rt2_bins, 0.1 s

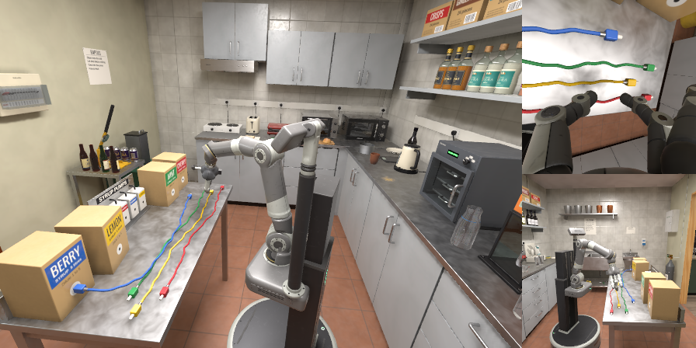R 594 -203 108, 31 -27 -91, 35 -86 38, 39, tips 0 -33 176, 30 125 157, 0 30 178, -30 125 157. Base. Camera -214 890 736, 37 -85 -37, -91 -41 4

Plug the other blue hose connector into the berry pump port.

0 132 131 127 130 122 106 190 128 128 128 128 128 128 128 128 128 128 128 128 128 128 128
